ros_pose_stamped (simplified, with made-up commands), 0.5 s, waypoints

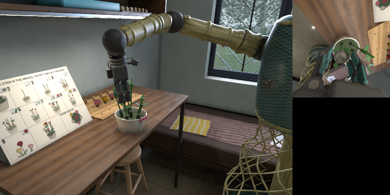R 836 5 197, -12 -24 -96, 19 -96 21, 55. Camera 839 855 493, -11 -93 -34, -99 11 2
pose: {position: {x: 0.8357, y: 0.0049, z: 0.1969}, orientation: {x: 0.987, y: 0.087, z: -0.069, w: 0.114}}
gripper: {position: 0.0554}

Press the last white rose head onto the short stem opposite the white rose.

pose: {position: {x: 0.7937, y: -0.0150, z: 0.2814}, orientation: {x: 0.991, y: 0.049, z: -0.062, w: 0.106}}
